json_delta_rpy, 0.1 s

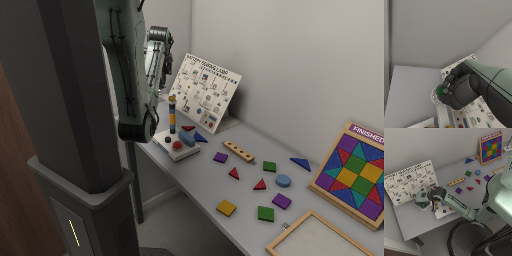R 451 204 247, 2 2 -100, 85 52 3, 19, tips 19 36 148, 31 75 150, 8 72 149, -13 51 69. Base. Camera -378 -480 704, 71 44 -54, 54 -84 2

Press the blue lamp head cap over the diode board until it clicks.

{"arm": {"position": {"x": -1.1, "y": -8.3, "z": 9.1}, "rotation": {"roll": 0.0, "pitch": 0.0, "yaw": -1.0}, "grip": 0.37, "thumb": {"thumb_x": 0.0, "thumb_y": -1.1, "thumb_z": 0.2}, "index": {"index_x": -0.1, "index_y": 3.2, "index_z": 0.7}, "middle": {"middle_x": 0.0, "middle_y": 2.4, "middle_z": 0.0}, "ring": {"ring_x": 0.0, "ring_y": -0.7, "ring_z": 1.6}}}
